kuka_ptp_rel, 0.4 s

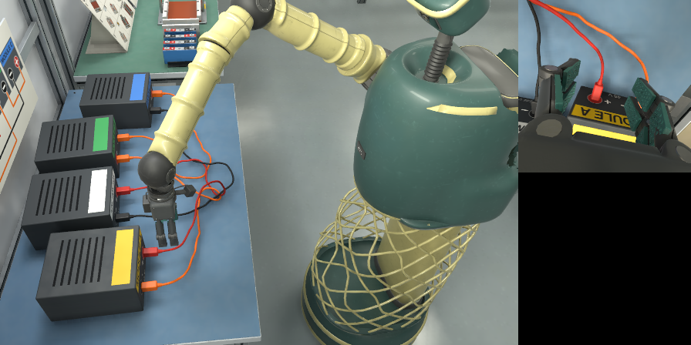R joints 125 -3 42 81 -38 -58 55, 793 146 1000, 1 0 -100, 5 100 0, 75. Torso joints 631. Camera 712 899 1978, -15 -68 -72, -98 19 2

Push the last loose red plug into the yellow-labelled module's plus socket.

PTP_REL {A1 6.12, A2 1.43, A3 2.00, A4 6.35, A5 1.34, A6 -0.67, A7 2.79}
GRIP(100.0)
